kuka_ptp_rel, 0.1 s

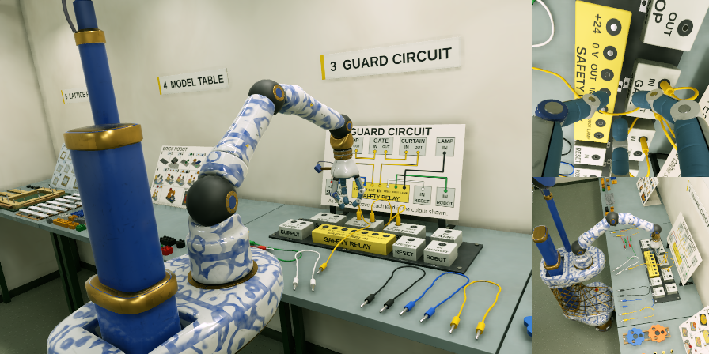R joints -11 50 -18 72 16 60 11, 639 6 875, 2 -1 -100, 94 -33 2, 30, tips 0 -23 147, 20 12 147, -20 12 147. Torso joints 499. Base. Camera -553 -697 1322, 73 64 -24, 63 -77 -12

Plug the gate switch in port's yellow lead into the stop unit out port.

PTP_REL {A1 0.77, A2 -0.55, A3 0.81, A4 1.27, A5 -0.68, A6 1.87, A7 -2.90}
GRIP(30.7)
